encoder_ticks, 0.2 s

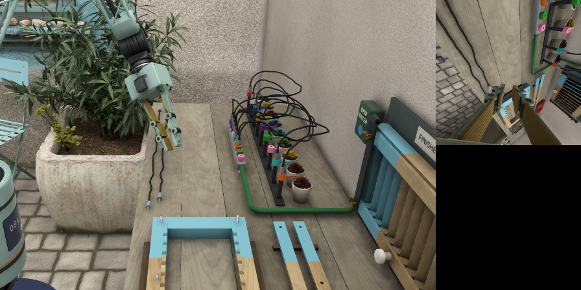R joints -27 23 131 -69 47 22, 631 48 147, 36 -58 -73, 78 -24 58, 23. Torso joints 38. Base. Camera 659 -1165 756, 9 89 -45, 100 -7 5
1740,2308,3543,1267,2585,2294,23,38,0,0,2048

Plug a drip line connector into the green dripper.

1778,2322,3527,1339,2625,2070,23,38,0,0,2048
